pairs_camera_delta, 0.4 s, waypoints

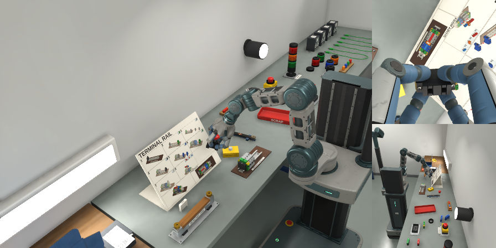R 137 91 1675, -33 67 67, -57 -71 42, 21, tips 0 -20 156, 20 0 155, 0 20 155, -20 0 155. Base. Camera 2015, -9 -82 -56

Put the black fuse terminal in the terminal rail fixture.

position x=+0 y=+0 z=+0 grip=-15 thumb thumb_x=+0 thumb_y=+17 thumb_z=-8 index index_x=-27 index_y=-2 index_z=-16 middle middle_x=+0 middle_y=-26 middle_z=-16 ring ring_x=+27 ring_y=-2 ring_z=-16 | base forward=-115 left=+0 turn_left=+0.3
